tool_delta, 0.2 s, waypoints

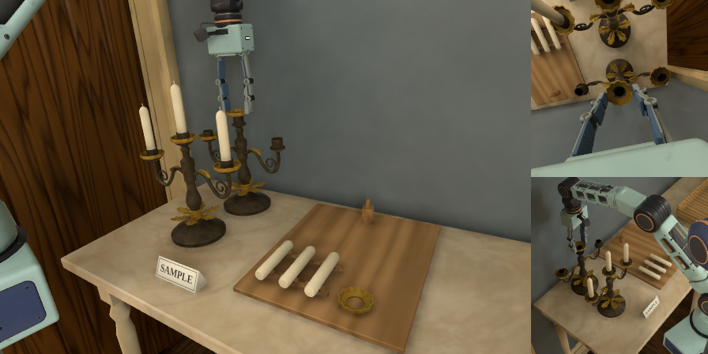R -83 147 882, 0 100 0, -86 0 50, 55. Camera 428, -3 37 93, 100 8 0

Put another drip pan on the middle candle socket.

R500500506500500500490
